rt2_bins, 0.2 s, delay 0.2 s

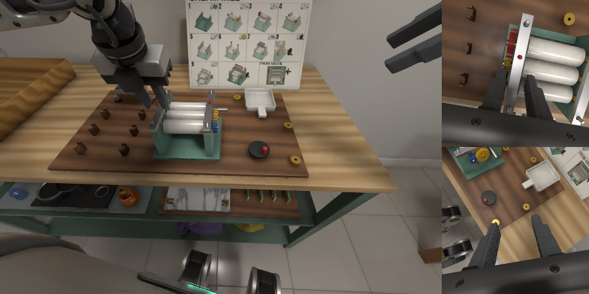R 414 -155 1075, 31 51 -80, 95 -18 26, 44. L 391 237 940, 26 5 -96, 19 -98 0, 26. Base. Head 14 50. Camera 115 18 1166, 62 16 -77, 24 -97 0

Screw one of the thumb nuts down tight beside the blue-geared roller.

0 126 137 93 103 139 140 154 123 144 144 127 102 80 194 128 128 128 128 128
